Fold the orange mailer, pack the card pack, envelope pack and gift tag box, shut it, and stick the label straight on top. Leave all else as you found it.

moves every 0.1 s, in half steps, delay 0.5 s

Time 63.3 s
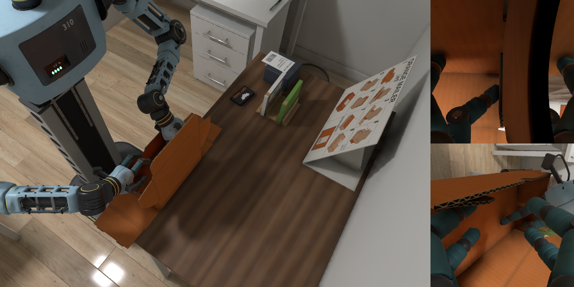C557 R444725369539557572527418550049t519467631i519533631m481533631r481467631e346689334 L482737395553578466553501585110t517563631i519436630m481494630r481508630e463690489

R406510448490514497500
R383512454488516495500
R375514456486516495500
R373518458486516493500
R379524460488516493500
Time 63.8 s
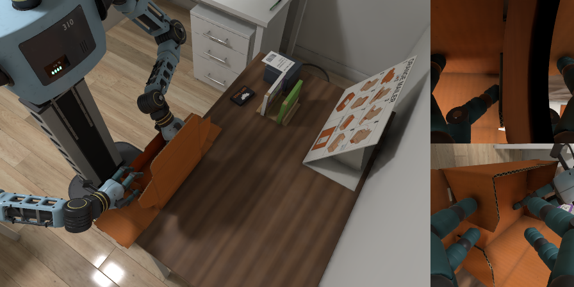C557 R438725356543557570530418549050t519467631i519533631m481533631r481467631e338684331 L482737395553578466553501585110t517563631i519436630m481494630r481508630e463690489

R397546463497514490500
R420572465507510488500
R446602467521506485500
R466622472527502482500
R483632481529500482500
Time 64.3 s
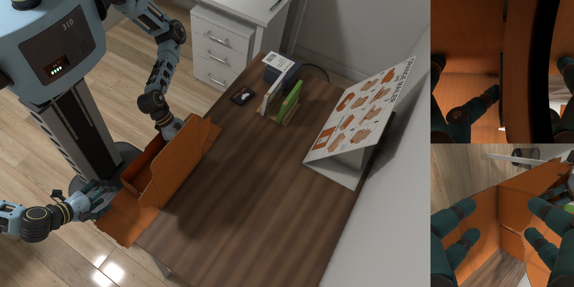C557 R415728345553561559532421552050t519467631i519533631m481533631r481467631e315669335 L482737395553578466553501585110t517563631i519436630m481494630r481508630e463690489

R497628490523500484500
R515588489515500491500
R533544484
R542508475
R544490471
